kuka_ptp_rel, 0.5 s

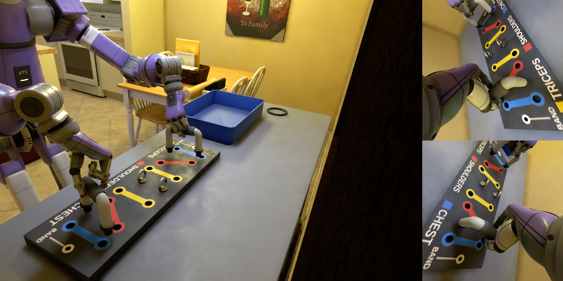R joints 62 35 -47 87 52 -72 -44, 565 -184 139, 29 -38 -88, 34 90 -27, 12, tips 15 28 124, 15 66 125, 7 45 63, -10 43 56. L joints 55 32 -33 88 47 -78 -51, 561 209 139, 29 38 -88, -36 89 27, 13, tips 15 -27 124, 16 -65 125, 6 -45 62, -10 -43 56. Torso joints 512. Base. Camera 1025 -504 545, -40 79 -46, 88 47 6

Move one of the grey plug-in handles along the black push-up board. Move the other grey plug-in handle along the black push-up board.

R: PTP_REL {A1 0.61, A2 -7.85, A3 -2.12, A4 -0.36, A5 -13.81, A6 -5.69, A7 21.50}
R: GRIP(0.0)
L: PTP_REL {A1 0.62, A2 -7.40, A3 -2.85, A4 0.53, A5 -14.40, A6 -4.05, A7 20.48}
L: GRIP(0.0)
